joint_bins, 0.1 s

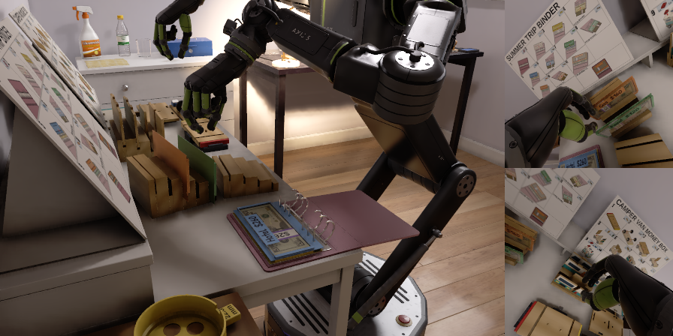R joints 110 57 -100 127 -113 79 -104, 448 -201 248, 0 0 -100, 100 -6 0, 12, tips 15 34 124, 23 60 126, 6 61 125, -10 40 66, -21 39 59. L joints 64 38 -65 119 36 -93 70, 493 119 164, 7 -2 -100, -100 -4 -7, 11, tips 15 -34 124, 24 -60 126, 6 -60 125, -10 -40 66, -22 -39 59. Torso joints 383. Base. Camera 752 850 418, -40 -82 -41, -90 44 0

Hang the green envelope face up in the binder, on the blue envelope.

128 128 128 128 128 128 128 31 128 128 128 128 128 128 128 128 128 128 128 128 128 128 128 126 118 120 128 109 121 137 30 128 128 128 128 128 128 128 128 128 128 128 128 128 128 128 128 128 128 128
